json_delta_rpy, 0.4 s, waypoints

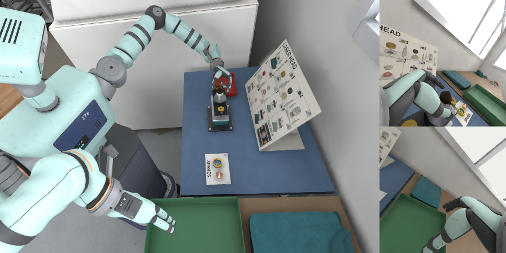R 480 -138 351, 0 0 -100, 100 0 0, 81, tips 13 -10 103, 18 89 104, 3 90 105. L 448 416 201, 2 -95 -31, -100 -2 0, 30, tips 13 -10 105, 13 -69 106, 5 -37 62. Base. Camera 636 -160 801, -32 48 -82, 91 41 -11

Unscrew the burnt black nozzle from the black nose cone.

{"right": {"position": {"x": 0.0, "y": -0.1, "z": 0.0}, "rotation": {"roll": 0.1, "pitch": -0.1, "yaw": 0.0}}, "left": {"position": {"x": 0.0, "y": 0.1, "z": -3.0}, "rotation": {"roll": 0.3, "pitch": -0.4, "yaw": 0.0}, "grip": 0.38, "thumb": {"thumb_x": 0.1, "thumb_y": 0.4, "thumb_z": 0.0}, "index": {"index_x": 0.0, "index_y": -0.3, "index_z": 0.0}, "middle": {"middle_x": 0.0, "middle_y": 0.0, "middle_z": 0.1}}}
